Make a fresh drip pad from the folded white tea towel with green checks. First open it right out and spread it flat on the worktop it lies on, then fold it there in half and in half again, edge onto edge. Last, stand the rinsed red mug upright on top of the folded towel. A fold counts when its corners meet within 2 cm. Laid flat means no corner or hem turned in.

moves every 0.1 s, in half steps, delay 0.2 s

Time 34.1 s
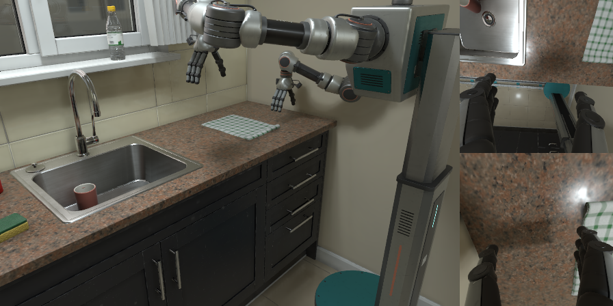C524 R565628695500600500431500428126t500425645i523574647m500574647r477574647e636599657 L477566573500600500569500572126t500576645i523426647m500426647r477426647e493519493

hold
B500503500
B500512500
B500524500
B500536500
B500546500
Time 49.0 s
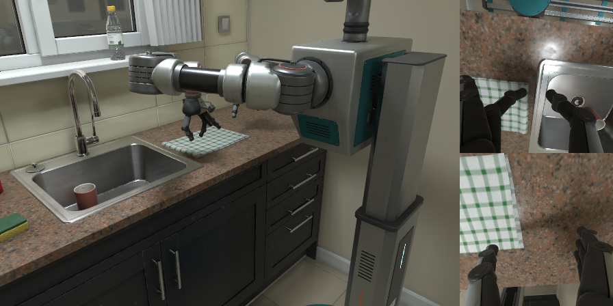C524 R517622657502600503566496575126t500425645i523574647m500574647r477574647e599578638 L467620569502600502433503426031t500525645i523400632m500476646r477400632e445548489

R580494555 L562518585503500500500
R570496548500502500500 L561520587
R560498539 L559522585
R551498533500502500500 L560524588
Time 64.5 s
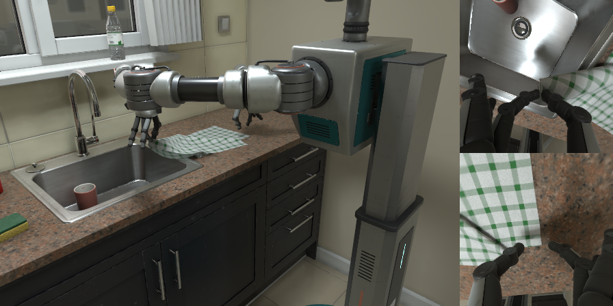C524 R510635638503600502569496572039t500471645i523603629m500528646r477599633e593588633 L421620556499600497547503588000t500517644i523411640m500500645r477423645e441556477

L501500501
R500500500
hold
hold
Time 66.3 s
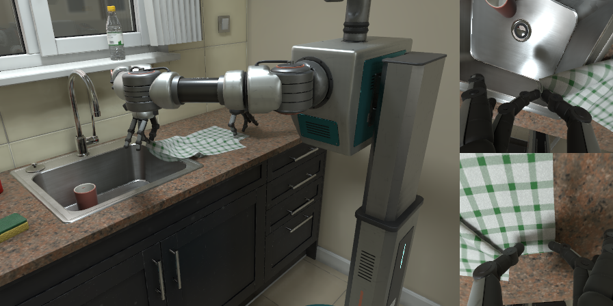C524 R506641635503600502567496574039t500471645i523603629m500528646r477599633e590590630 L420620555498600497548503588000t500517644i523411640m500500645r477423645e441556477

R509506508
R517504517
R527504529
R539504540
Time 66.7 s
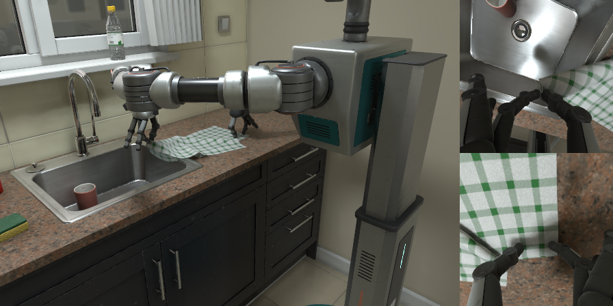C524 R507643636502600502567497574040t500470645i523603629m500528646r477599633e591591631 L420620555498600497548503588000t500517644i523411640m500500645r477423645e441556477

R543504545e538490518
R543504545
R542504543
R539504543t500502501
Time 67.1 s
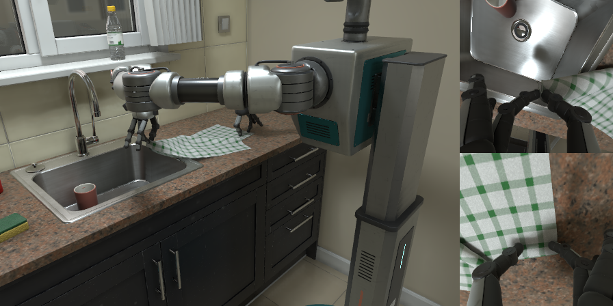C524 R514643644502600502567497574040t500469645i523603629m500528646r477599633e599589634 L420620555498600497548503588000t500517644i523411640m500500645r477423645e441556477

R540504545
R543504545
R543504545
R543504545
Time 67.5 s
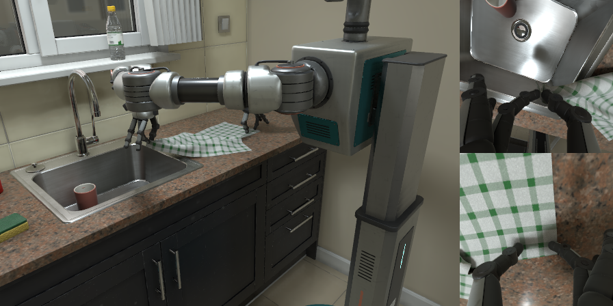C524 R522643653502600502567497574041t500469645i523603629m500528646r477599633e607588636 L420620555499600497548503588000t500518644i523411640m500500645r477423645e441556477

R543504545t500504499
R542504543
R543504545e527486509
R543504545t500504499
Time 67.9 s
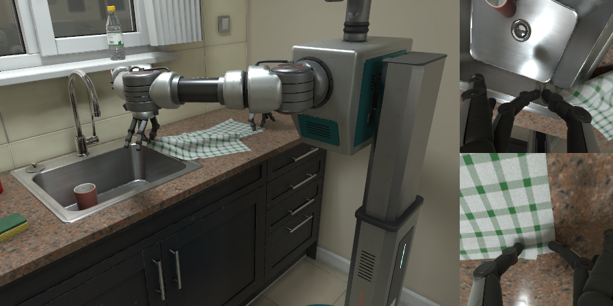C524 R531643662502600502567497574041t500469646i523603629m500528646r477599633e613587638 L420620555499600497548503588000t500518644i523411640m500500645r477423645e441556477

R542504546
R539504540
R523500525
R509500508
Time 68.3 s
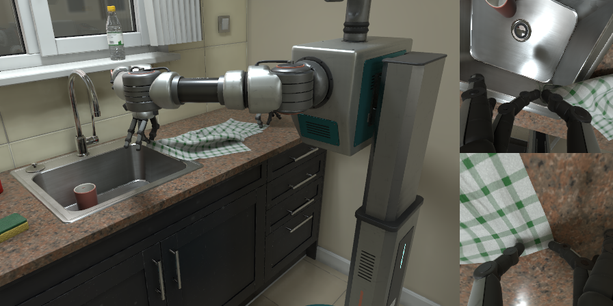C524 R541644673502600502567497574038t500471645i523603629m500528646r477599633e619584639 L420620556498600497548503588000t500517644i523411640m500500645r477423645e441556477

Rt500501500
hold
Rt500499500
hold
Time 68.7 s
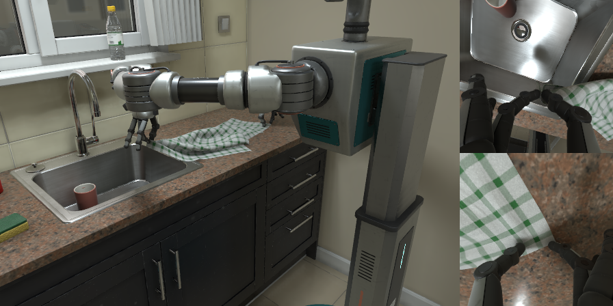C524 R542644674502600502567497574038t500472645i523603629m500528646r477599633e620584639 L420620555498600497548503588000t500517644i523411640m500500645r477423645e441556477

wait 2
Rt500499500
R500498500 L513506518500496500500
R500496500 L538516553500488500500
R499494501 L558524578500482500500
R500494503 L564526587500480500500
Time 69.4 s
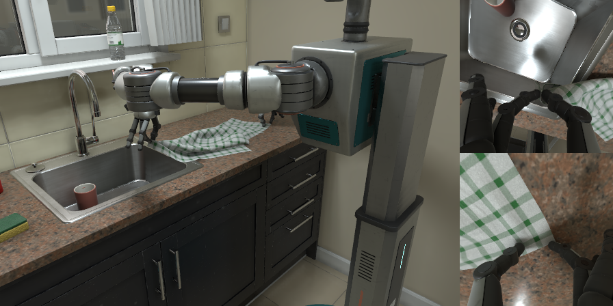C524 R542643673503600502567496574039t500471645i523603629m500528646r477599633e620584639 L424622560499600497544503590000t500517644i523411640m500500645r477423645e442557482

R501492501500498500500 L561526584500480500500
R500490500500496500500 L558526578500482500500
R500490500500490500500 L552528570501484501500
R500492503500482500500 L545530560501488501500
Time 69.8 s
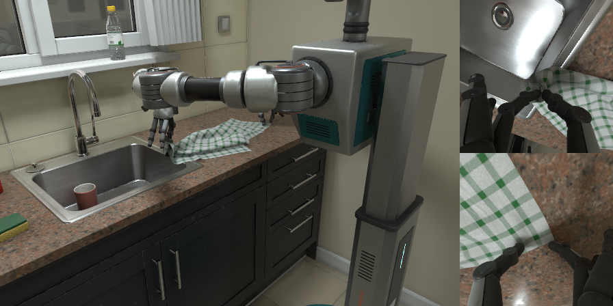C524 R542641674502600502566497575039t500471645i523603629m500528646r477599633e620583640 L437628579500600496531504595000t500517644i523411640m500500645r477423645e449561499

R501492504500474500500 L536534552500492500500
R500492506500468500500 L530538546500494500500
R500494506500470500500 L525534538501494501500
R500494503500476500500 L517526528501496501500
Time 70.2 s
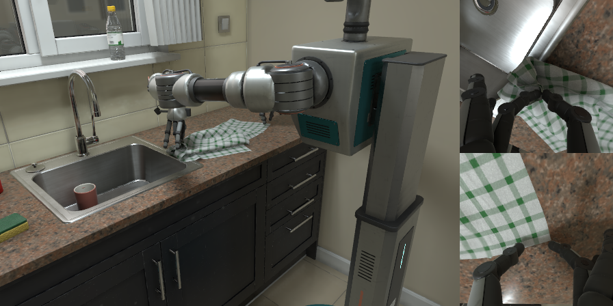C524 R542640675502600503551496586039t500471645i523603629m500528646r477599633e620582640 L446635591500600496524504597000t500517644i523411640m500500645r477423645e457565512

R499496501500484500500 L512516517t500493498i500499499m500508496r500497499
R500498500500492500500 Lt500501499i500496497m500494500r500488494
R500500500 Lt500509501i500488491m500478502r500485492
Lt500512501m500473502r500482489
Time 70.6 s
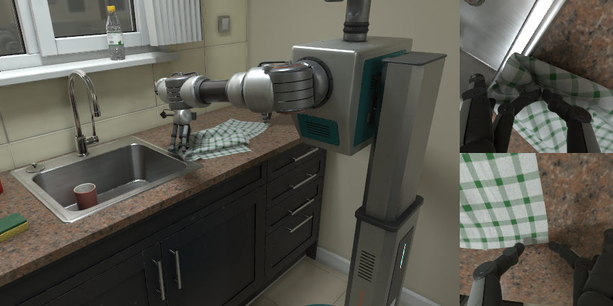C524 R542639675502600503539497592039t500471645i523603629m500528646r477599633e620581640 L448639595499600496522504598001t500517644i523412641m500499645r477419643e461567516

L500500500t500511501r500485489
Lr500490492
Li500496496
Lr500496496
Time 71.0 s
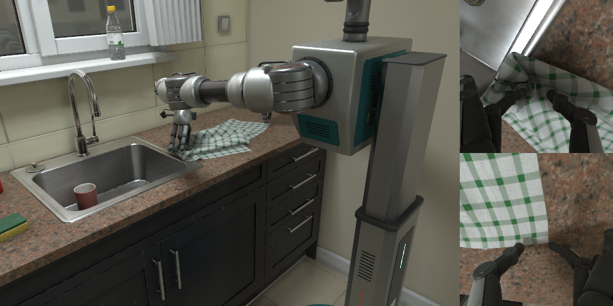C524 R542639675502600503539497592039t500471645i523603629m500528646r477599633e620581640 L448639595499600496522504597037t500528645i523400632m500474647r477401632e461567516

Li500497497
Li500497498
Lr500497498
L500494500i500497497
L499484501r500497497
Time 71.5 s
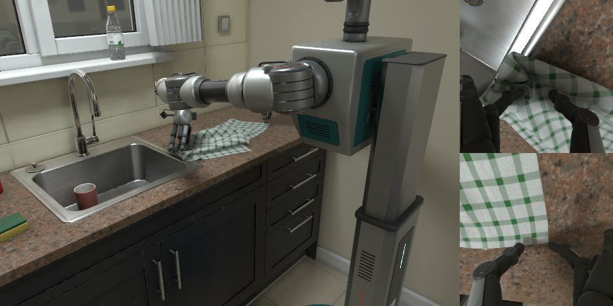C524 R542639675502600503539497592039t500471645i523603629m500528646r477599633e620581640 L448639595499600496522504597040t500530645i523399631m500472647r477400632e461567516

L499474501i500499499
L520464497r500499499
L554454493
L576452493500496500500
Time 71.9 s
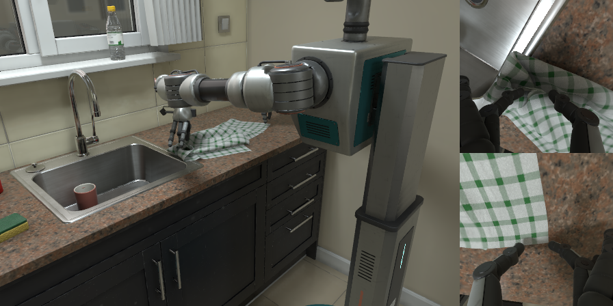C524 R541639675502600503539497592039t500471645i523603629m500528646r477599633e620581640 L450633595499600497522504598040t500530645i523397629m500472647r477397629e460564515

L585462496500490500500
L586476500499484499500
L586492503499476499500
L585504504499470499500
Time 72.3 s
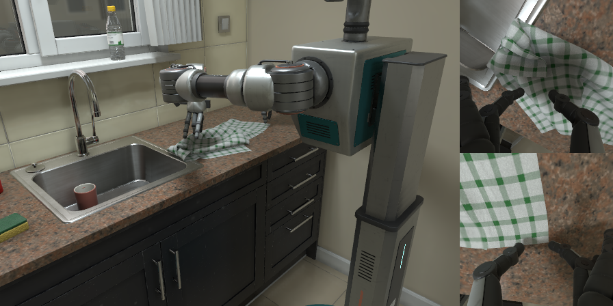C524 R542639675502600503539497592039t500471645i523603629m500528646r477599633e620581640 L467625594499600497515503599040t500530645i523397629m500472647r477397629e458560514

L585510507499468499500
L585512507500468497500
L585512507501466499500
L585510507500466500500
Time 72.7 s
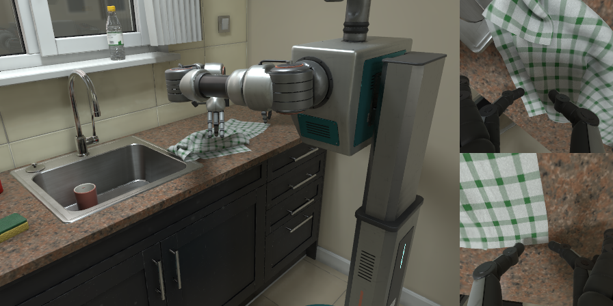C524 R542639675502600503539497592039t500471645i523603629m500528646r477599633e620581640 L486627596500600496491504600040t500530645i523397629m500472647r477397629e462562519

L585510507499466499500
L582514507499468499500
L577520507500470500500
L557526505500476500500
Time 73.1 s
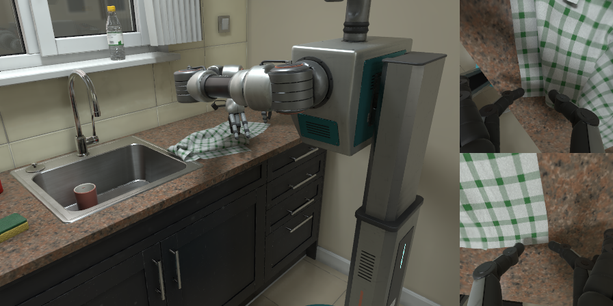C524 R542639675502600503539497592039t500471645i523603629m500528646r477599633e620581640 L505629598501600496466504594040t500530645i523397629m500472647r477397629e468564525

L527534501
L506532500
L500516500
L500504500
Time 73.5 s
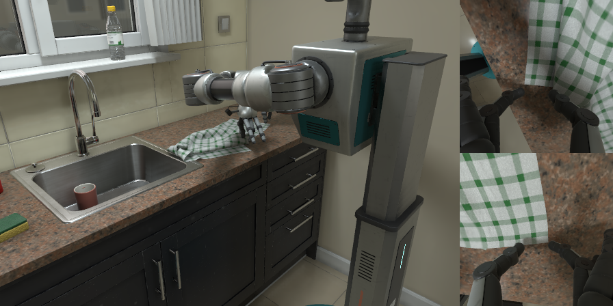C524 R542639675502600503539497592039t500471645i523603629m500528646r477599633e620581640 L512636598501600496456504590040t500530645i523397629m500472647r477397629e472568528

hold
hold
hold
R500508500 L499504499t500497500m500503500
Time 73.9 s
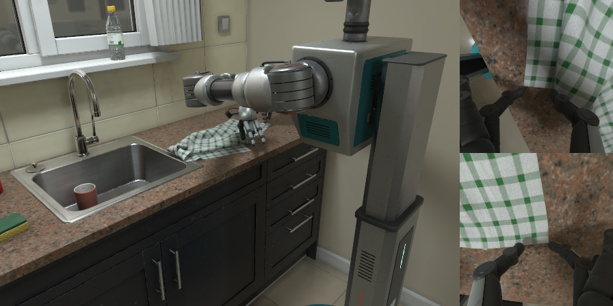C524 R542639675502600503539497592039t500471645i523603629m500528646r477599633e620581640 L513636598501600496456504590040t500530645i523397629m500472647r477397629e472569528

R497516500 L497510497t500496499i500501501m500506499r500501501
R497526500 L494520494t500497500i500499500m500502500r500500501
R496532501500498500500 L493528493t500499500
R497522500 L496530496m500499500
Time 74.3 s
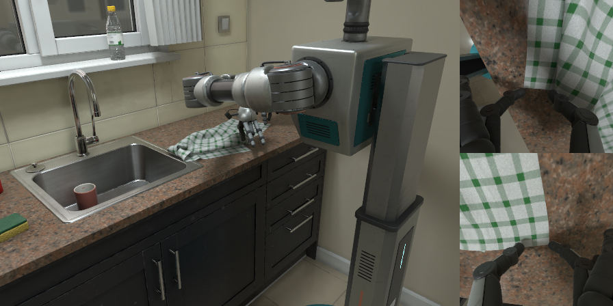C524 R541642675502600503539497592039t500471645i523603629m500528646r477599633e619583640 L512639598501600496456504590033t500527645i523397629m500476646r477397629e472570527

L499524499
R500510500t500498501 L499520501r500499499
R501510501 L500514503500502500500
Rt500497502
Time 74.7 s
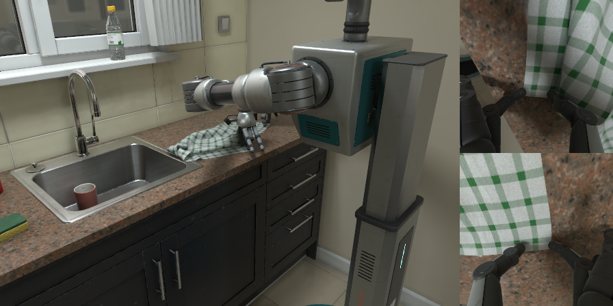C524 R541644675501600503538497592037t500472644i523603629m500528646r477599633e619584640 L511644597501600497456504590033t500526645i523398630m500475647r477399630e472572527

L500510500
Rt500496502 L500510500499500499500
hold
Rt500500501m500497500 Lt500499501i500499499m500503500
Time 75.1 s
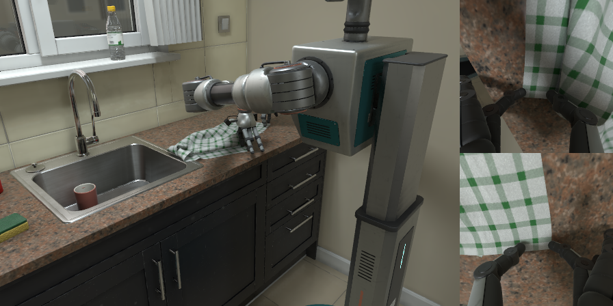C524 R541644675501600503538497592037t500472644i523603629m500528646r477599633e619584640 L511644597501600498457502590033t500526644i523398630m500475647r477399630e472573526

Rt500504500m500495500 Lt500496501m500505500
hold
Rt500504500m500495500 Lt500496500m500505500
Rt500504500m500495500 Lt500495500m500505500
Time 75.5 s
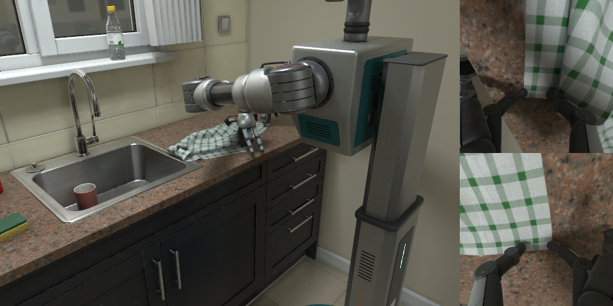C524 R541644675501600503538497592032t500474644i523603629m500524646r477599633e619584640 L511644597501600498457502590027t500524645i523399630m500479647r477399630e472573526

Rm500495500 Lm500505500
Rt500504501m500495500 Lt500496500m500505500
Rm500495500 Lt500496501m500505500
Rt500503501m500495500 Lm500505500
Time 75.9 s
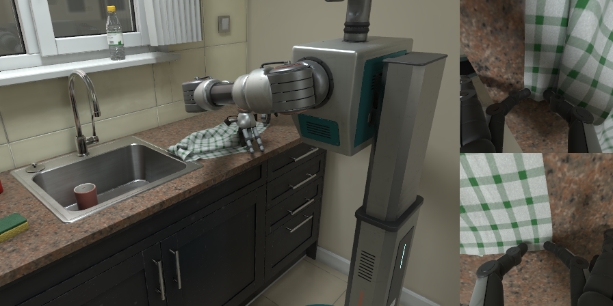C524 R541644675501600503538497592023t500477644i523603629m500518647r477599633e619584640 L511644597501600498457502590018t500519644i523399630m500484647r477399630e472573526

Rt500504500m500495500 Lt500497501m500505500
Rt500504500m500495500 Lt500496501m500505500
Rt500504500m500495500 Lt500496501m500505500
Rt500504500m500495500 Lt500496501m500505500
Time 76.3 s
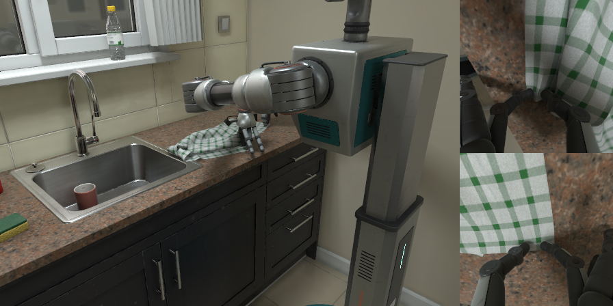C524 R541644675501600503538497592014t500481644i523603629m500513647r477599633e619584640 L511644597501600498457503590008t500515644i523399630m500489647r477399630e472573526

Rm500495500 Lt500496501m500506500
Rt500503501m500494500 Lt500501500m500506499
Rt500503501m500494500 Lt500498499i500499499m500505498
Rt500503501m500494500 Lt500493497i500501500m500511495r500501500
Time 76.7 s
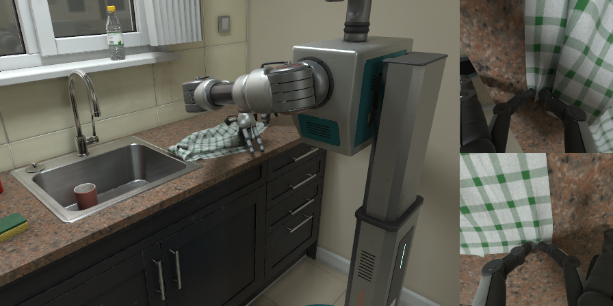C524 R541644675501600503538497592006t500484644i523603629m500508647r477599633e619584640 L512643597502600498457503590003t500512645i523399630m500492648r477399630e472573526

Rt500504501m500494500 Lt500489496i500504503m500516492r500504503
Rt500504500 Lt500488495i500506505m500518491r500506505
Rt500502500 Li500506504r500506504
Rt500504498i500499501m500492496r500503497 Li500504503r500504503
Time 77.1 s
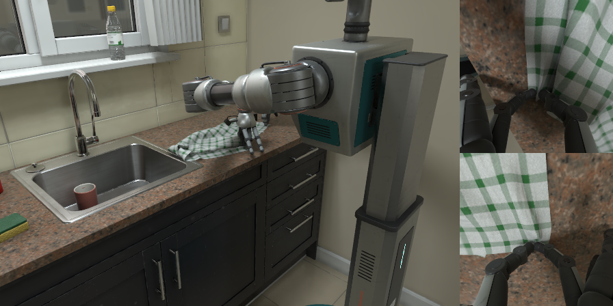C524 R541643675501600503538497592000t500487645i523603629m500503647r477599633e619584640 L512644597502600498457503590001t500512644i523405636m500493647r477405636e472573526

Rt500508497i500495504m500486493r500501500 Lt500489496i500503502r500503502
Rt500511495i500494505m500483490r500497502
Ri500494505r500495504
Ri500494505m500484491r500494505 Li500499499r500499499
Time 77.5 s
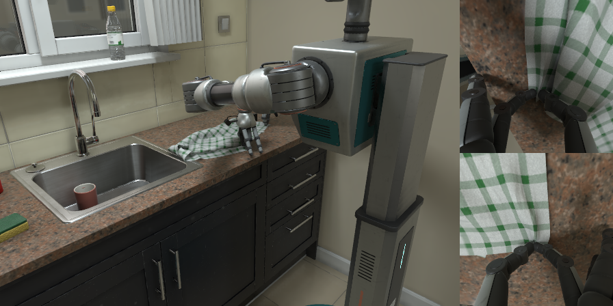C524 R541644675501600503538497592000t500488644i523599632m500501646r477598634e619584640 L511644597502600498457503590001t500512644i523412641m500493646r477412641e472573526

Ri500494505r500493505
Ri500493505 Li500498499
R500508503i500493504 L499508501r500497498
R500498503i500493504r500496503e503492503 L499498501
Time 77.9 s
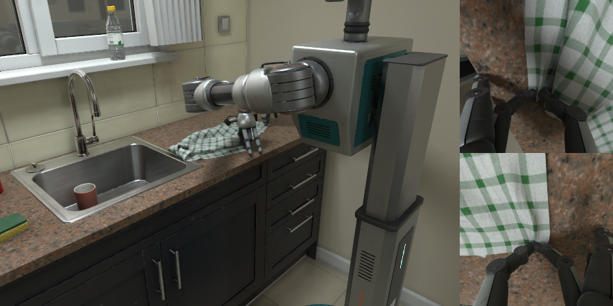C524 R541644675501600503538497592000t500489644i523592638m500501646r477590639e619584640 L511644597502600498457503590001t500512644i523415642m500493646r477415643e472573526

R501486504i500493504r500495503e507486504 L500484500
R500464503i500493504r500497502 L500464500
R501448499t500510496i500493503r500500499 L500450500
R500452497r500500499 L500452497
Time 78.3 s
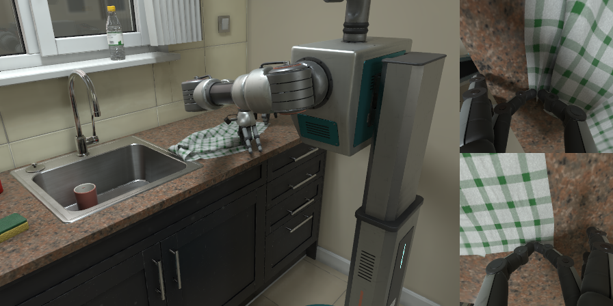C524 R541639676502600503538497592000t500489644i523582643m500501646r477585642e619581640 L511639597502600497457504590000t500511644i523412641m500493646r477415642e471571526

R499466499i500496501r500499501 L501466499
R499486501m500487492r500495503 L499484501
R500498503r500496502
Rr500500499
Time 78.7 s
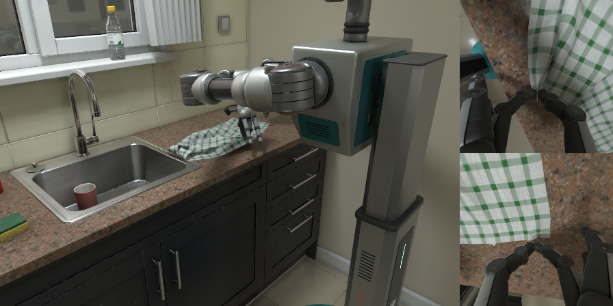C524 R541632675501600503538497592000t500489644i523577645m500501646r477585642e619579641 L511632597502600497457503590000t500511644i523412641m500493646r477415642e470567526

Rt500504499i500496502m500495497r500497501
Rt500501499i500503499m500498498r500499500
Ri500508497m500498498r500502499
Rt500501499i500511495r500506497
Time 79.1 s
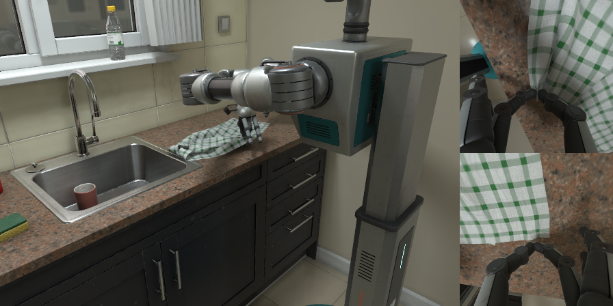C524 R541632675502600503538497592000t500489644i523576645m500503647r477581644e619579641 L511632597502600497457504590000t500511644i523412641m500493646r477415642e470567526

Ri500509495r500507496
Ri500506496r500506497 L500502500
Ri500504498r500504497
Ri500503498
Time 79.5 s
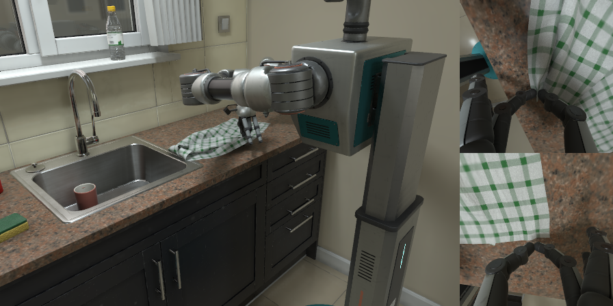C524 R541632675502600503538497592000t500489644i523588640m500503646r477589640e619579641 L511633597502600497457504590000t500511644i523412641m500493646r477414642e470567526

Rr500501499
R500502500t500499500i500502499m500500499r500503498
R500508500t500492501i500506496m500510501r500507496
R501512501t500484501i500511492m500521501r500510493
R501512501t500483501i500510492m500524501r500510492
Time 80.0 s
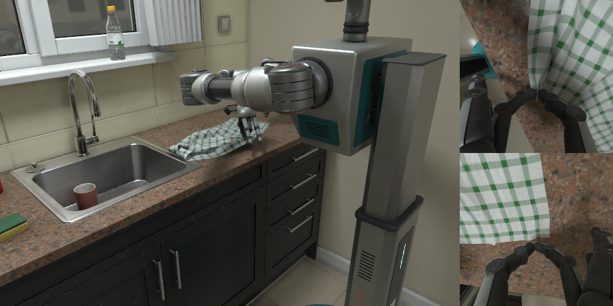C524 R541633675502600503538497592000t500488644i523591638m500504646r477591638e619579641 L511633597502600497457504590000t500511644i523412641m500493646r477414642e470567526

R499512501t500487500i500507494m500517500
R499512501
R499512501t500497500m500503500r500504496
R500512500
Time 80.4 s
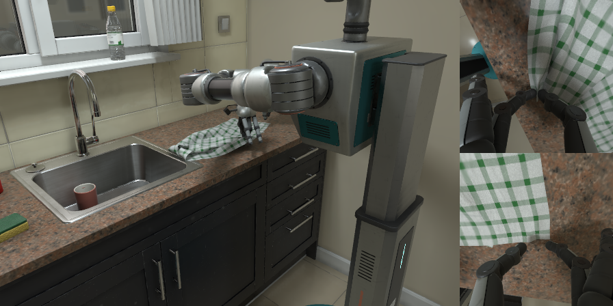C524 R541635676502600503538497592037t500472645i523601630m500527647r477599632e619580641 L511633597502600497457504590000t500511644i523412641m500493646r477414642e470567526

R500510500
R500510503r500503498
R499512501
R499512501r500503497
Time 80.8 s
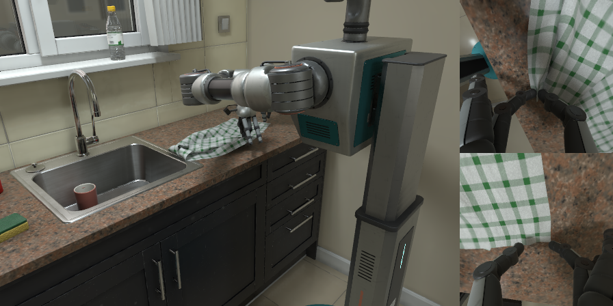C524 R541638676502600503538497592040t500470645i523602629m500528647r477600632e619581641 L511633597502600497457504590000t500511644i523412641m500493646r477414642e470567526

R500508500
Rr500501499
hold
hold
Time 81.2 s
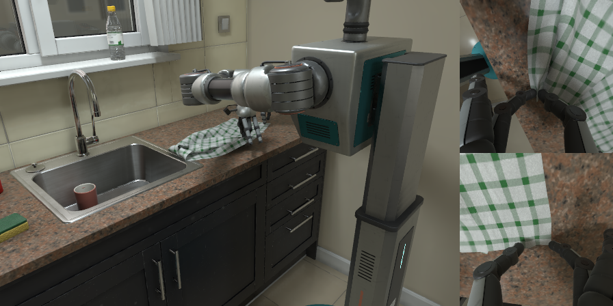C524 R541640676502600503538497592040t500470645i523602629m500528647r477603629e618582640 L511633597502600497457504590000t500511644i523412641m500493646r477414642e470567526

R500506500
R500510500
R500516500
R500520500
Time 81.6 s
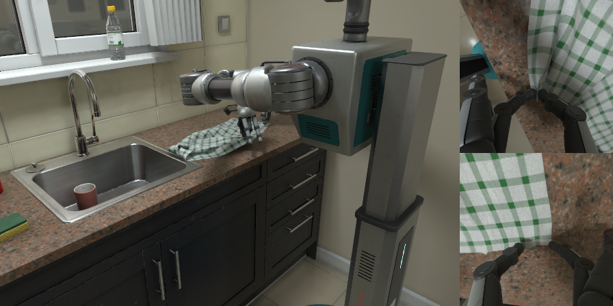C524 R541641676502600503538497592040t500470645i523602629m500528647r477603629e618582640 L511633597502600497457504590000t500511644i523412641m500493646r477414642e470567526

R500518500
R500512500
R500512500
hold
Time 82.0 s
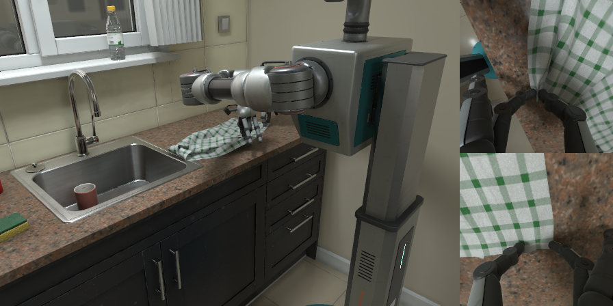C524 R540644676501600503538497592040t500471645i523602629m500528647r477603629e618583640 L511632597502600497457504590000t500511644i523412641m500493646r477414642e470567526

hold
Rt500504501m500494500
hold
Rm500494500
Rt500505500m500494500
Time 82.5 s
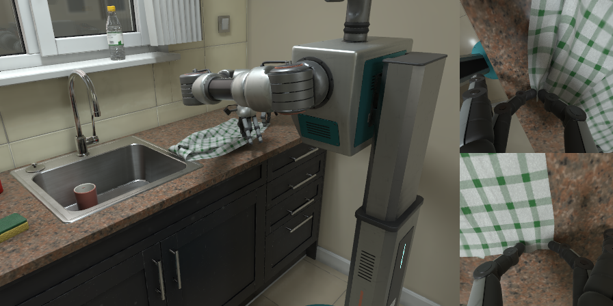C524 R540644676501600502538497592034t500473645i523602629m500524647r477603629e618583640 L511632597502600497457504590000t500511644i523412641m500493646r477414642e470567526

Rt500505500m500494500
Rt500505500m500494500
Rt500505500m500494500
Rm500494499
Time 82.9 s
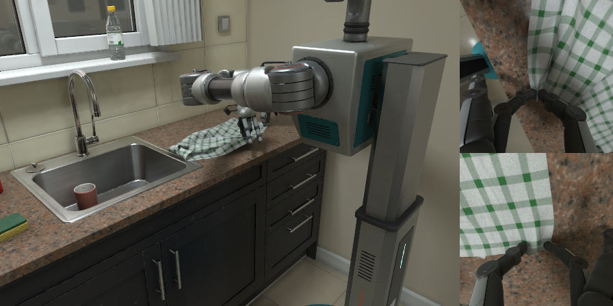C524 R540644676501600502538497592023t500477645i523602629m500518647r477603629e618583640 L511632597502600497457504590000t500511644i523412641m500493646r477414642e470567526

Rt500504501m500494500
Rt500504501m500495500
Rm500495500
Rt500504500m500494500
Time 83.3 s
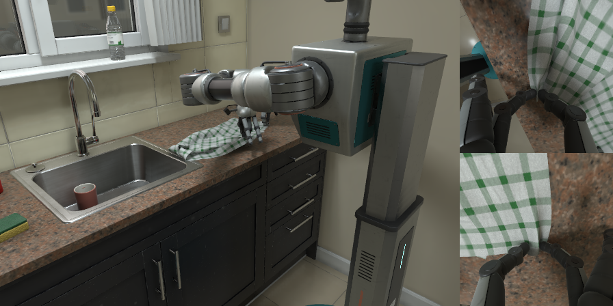C524 R540644676501600503538497592013t500481645i523602629m500511647r477603629e618583640 L511632597502600497457504590000t500511644i523412641m500493646r477414642e470567526

Rt500505500m500495500
Rm500495500
Rt500499500m500494499
Rm500496499
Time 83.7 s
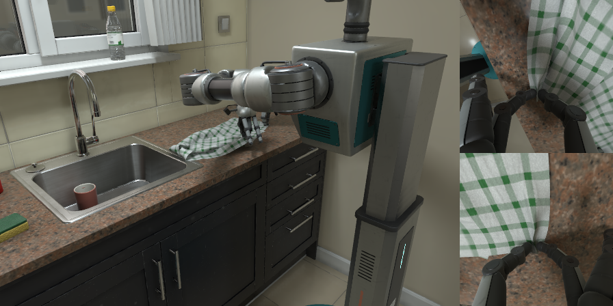C524 R540643676501600503538497592006t500483645i523602629m500507647r477603629e618583640 L511632597502600497457504590000t500511644i523412641m500493646r477414642e470567526

Rt500505499i500499501m500492497r500499501
Rt500509497i500496503m500487493r500494505
Rt500512496i500494505m500483491
Rt500512496i500494505r500494505
Ri500494505r500494505
Ri500493505r500494505
